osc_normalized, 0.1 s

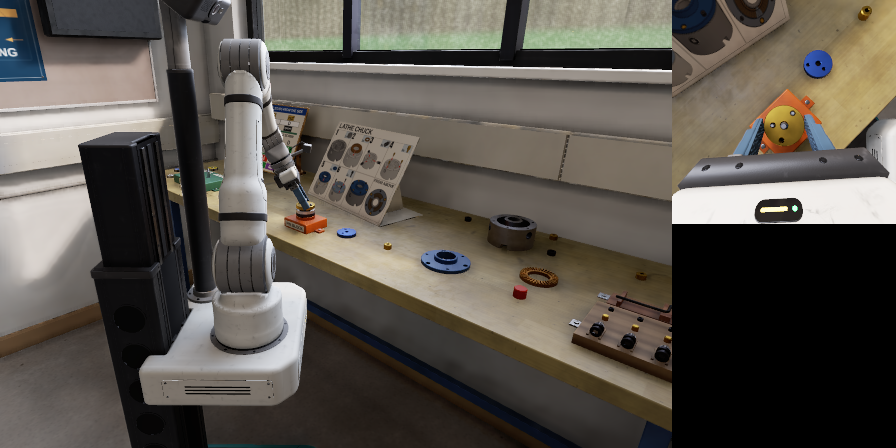R 149 472 941, 46 5 -89, 11 -99 0, 58. Base. Camera 244 -782 1357, 0 93 -36, 100 0 1

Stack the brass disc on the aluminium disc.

[0.001, 0.001, -0.006, 0.000, 0.000, 0.000, 0.14, 0.000, 0.000, 0.000]
